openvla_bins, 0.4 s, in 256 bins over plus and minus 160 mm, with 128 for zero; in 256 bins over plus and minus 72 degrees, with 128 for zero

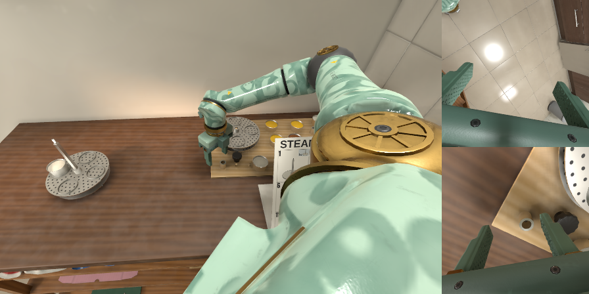R -14 32 721, 2 70 72, 70 -52 49, 66. L -373 243 158, -13 95 27, -56 15 -82, 110. Base. Head -53 46. Camera 610, 0 -70 -72

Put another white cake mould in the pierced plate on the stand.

128 128 128 128 128 128 152 128 128 128 128 128 128 255 85 91 123 128 128
